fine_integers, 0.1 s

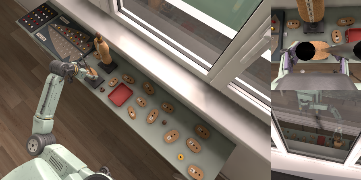R 558 534 111, 52 5 -85, 3 -100 -4, 93. Base. Camera 400 -32 1006, 27 29 -92, 70 -71 -2
55837,53382,11113,-29830,-291,-8386,9308,0,0,0

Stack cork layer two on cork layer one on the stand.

55833,53382,11119,-29835,-286,-8380,9922,0,-2,0
